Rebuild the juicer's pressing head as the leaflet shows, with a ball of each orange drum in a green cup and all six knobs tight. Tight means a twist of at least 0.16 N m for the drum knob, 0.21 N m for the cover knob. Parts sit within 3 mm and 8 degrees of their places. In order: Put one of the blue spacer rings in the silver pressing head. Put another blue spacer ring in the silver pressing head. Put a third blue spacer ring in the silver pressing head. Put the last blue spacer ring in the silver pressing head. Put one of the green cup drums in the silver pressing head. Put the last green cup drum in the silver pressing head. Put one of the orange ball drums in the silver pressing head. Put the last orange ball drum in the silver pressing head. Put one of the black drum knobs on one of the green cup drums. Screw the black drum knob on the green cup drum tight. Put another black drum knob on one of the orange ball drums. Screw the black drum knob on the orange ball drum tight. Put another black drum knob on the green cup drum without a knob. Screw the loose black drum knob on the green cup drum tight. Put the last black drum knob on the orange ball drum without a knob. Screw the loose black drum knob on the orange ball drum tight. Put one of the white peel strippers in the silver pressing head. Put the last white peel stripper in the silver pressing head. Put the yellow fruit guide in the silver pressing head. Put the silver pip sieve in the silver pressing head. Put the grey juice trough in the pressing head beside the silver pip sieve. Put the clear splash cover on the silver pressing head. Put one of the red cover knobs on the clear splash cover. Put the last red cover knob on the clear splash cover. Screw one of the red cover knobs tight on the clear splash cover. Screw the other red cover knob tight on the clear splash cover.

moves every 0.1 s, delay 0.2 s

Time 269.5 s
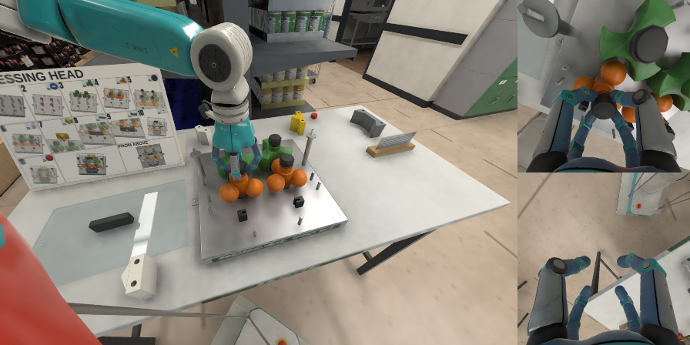C546 R613549254500600500464500593054t500466623i534500623m500534623r466500623e632485185 L487569318500600501507499600029t500521622i521500622m500479622r479500622e418497326 E530546

L500499499500557500500i484502492r516502493
L500499499501557500500i483502492r516502493
L500499499501556500500i483502492r516502493
L500499499500556501500i484502492r516502493e508486505
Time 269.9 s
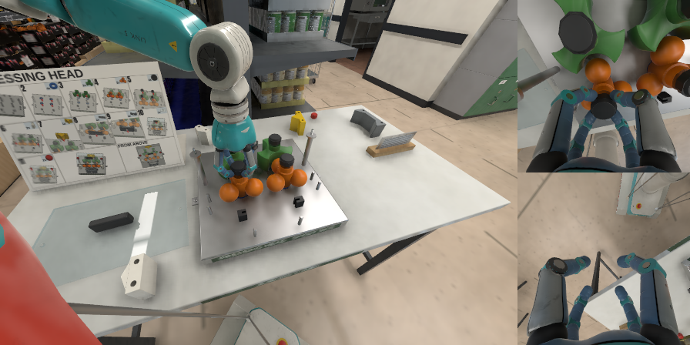C546 R613549254500600500464500593054t500466623i534500623m500534623r466500623e632485185 L487569318500600500579500562029t500521622i521500622m500479622r479500622e420491328 E530546

L500499499500556501500i484502492r516502493
L501499499500557500500i484502492r516502493
L500499499500557500500i484502493r516502493
L500499499501556500500i484502493r516502493
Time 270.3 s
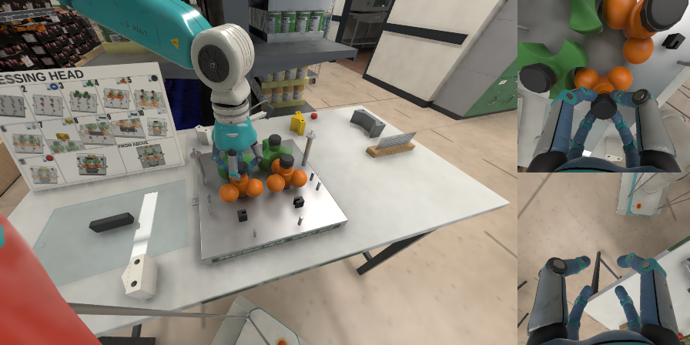C546 R613550254500600500464500593054t500466623i534500623m500534623r466500623e632485185 L487569318499600500599501484029t500521622i521500622m500479622r479500622e423486330 E530546

L501499499501556500500i484502493r516502493e508487504
L501499499500557500500i484502493r516502493
L501499499500557500500i484502493r516502493
L501499499500556500500i484502493r516502493
